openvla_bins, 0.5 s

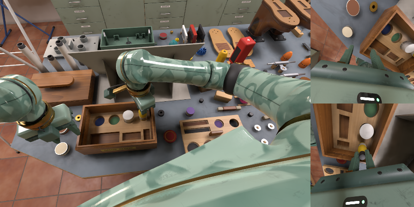R -48 18 539, -1 51 86, -52 -74 43, 18. L -274 98 461, 0 52 85, 90 -37 23, 51. Base. Head -25 60. Camera 570, 0 -51 -86

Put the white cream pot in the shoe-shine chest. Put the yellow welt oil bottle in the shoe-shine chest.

128 128 128 128 128 128 76 128 128 128 128 128 128 118 128 128 128 128 128
